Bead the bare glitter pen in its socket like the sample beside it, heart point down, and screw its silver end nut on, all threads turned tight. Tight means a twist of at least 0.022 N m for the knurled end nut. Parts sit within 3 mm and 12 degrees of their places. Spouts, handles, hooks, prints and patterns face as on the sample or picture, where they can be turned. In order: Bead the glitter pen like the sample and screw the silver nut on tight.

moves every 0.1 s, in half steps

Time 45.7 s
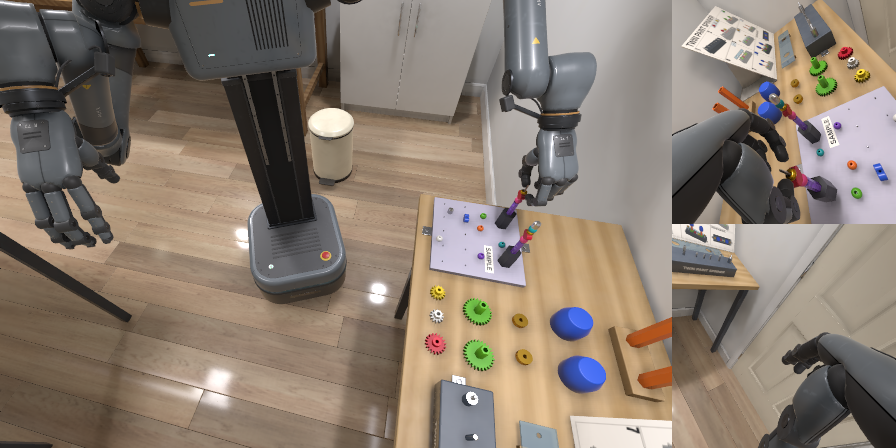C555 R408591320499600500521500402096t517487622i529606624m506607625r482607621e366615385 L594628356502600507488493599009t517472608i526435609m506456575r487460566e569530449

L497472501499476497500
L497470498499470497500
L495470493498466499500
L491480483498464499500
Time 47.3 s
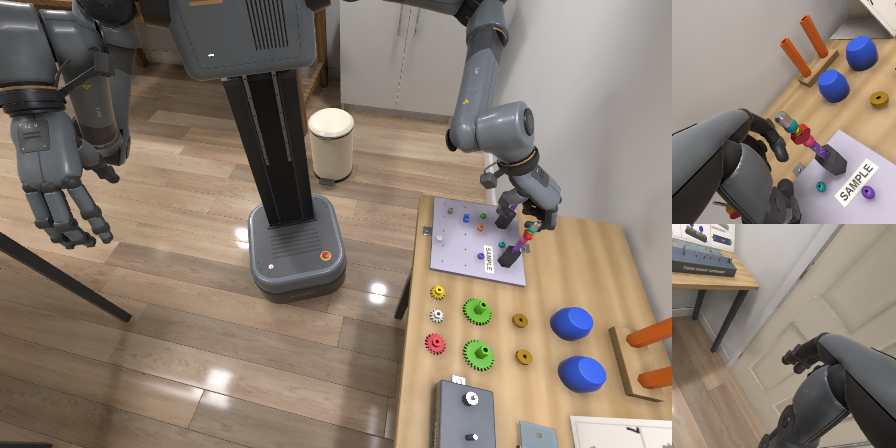C555 R407591320499600500521500402096t517487622i529606624m506607625r482607621e366615385 L588635343502600504410500544009t517472608i526435609m506456575r487460566e572571441

L500536500498466499500
L497530501498472499500
L499524502499478497500
L500516500501486498500
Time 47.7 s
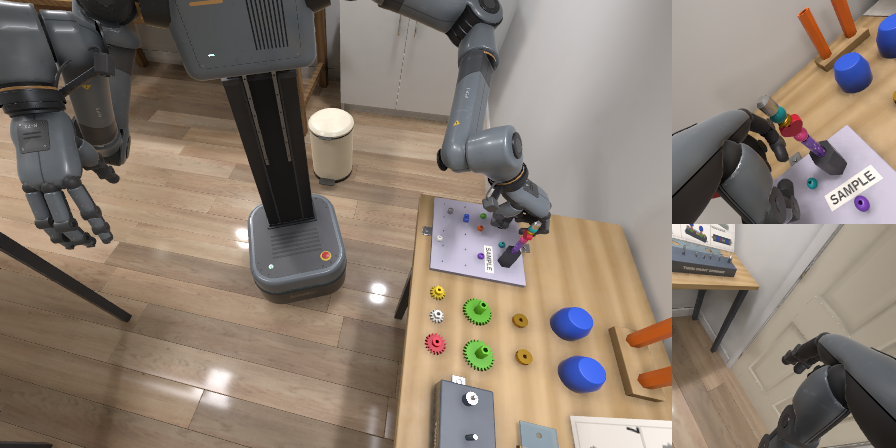C555 R407591320499600500521500402096t517487622i529606624m506607625r482607621e366615385 L588642343502600503402501522009t517472608i526435609m506456575r487460566e570579437

L500508500500492500500
L500504500500496500500
hold
hold
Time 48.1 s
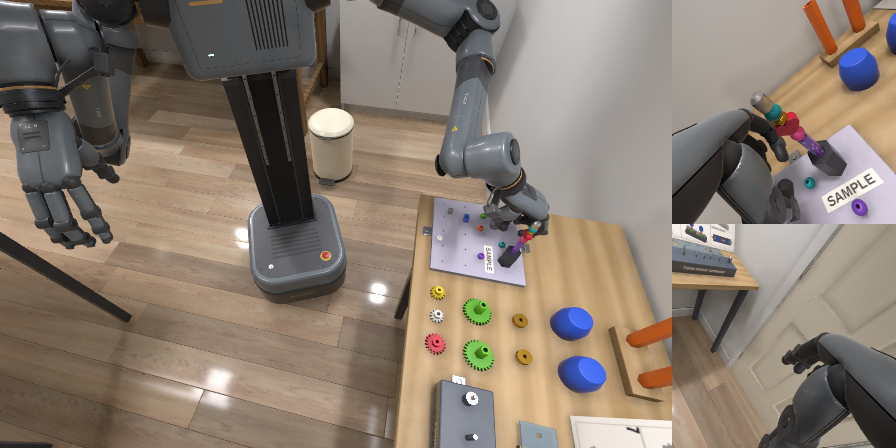C555 R407591320499600500521500402096t517487622i529606624m506607625r482607621e366615385 L588644343502600504401501516009t517472608i526435609m506456575r487460566e569581436

hold
L498508499
L497518496
L498526495
L501528494
